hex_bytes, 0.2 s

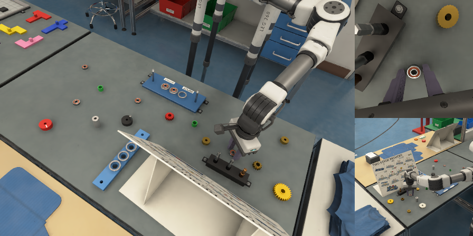R 246 647 374, -1 100 0, -30 0 96, 33. Base. Camera 662, 7 79 61, 100 -9 0

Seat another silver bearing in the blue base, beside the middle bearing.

800800800800800800FFB800800800
